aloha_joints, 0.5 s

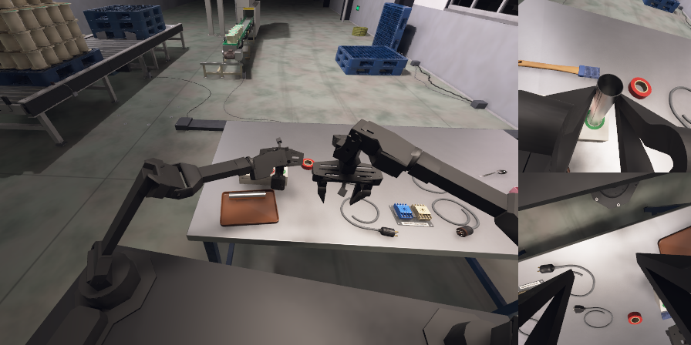R joints 59 13 69 -3 98 55, 288 -116 229, 5 -3 -100, -5 100 -3, 66. L joints 52 40 57 -53 55 -107, 562 49 145, 82 0 -57, 1 -100 1, 21. Camera -125 15 664, 73 13 -67, 18 -98 0
[0.901, 0.707, 0.994, -0.917, 0.953, -1.861, 0.32, 1.026, 0.219, 1.208, -0.058, 1.711, 0.962, 1.00]

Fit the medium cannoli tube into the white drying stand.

[0.902, 0.714, 1.007, -0.929, 0.940, -1.847, 0.17, 1.026, 0.219, 1.208, -0.058, 1.711, 0.962, 1.00]
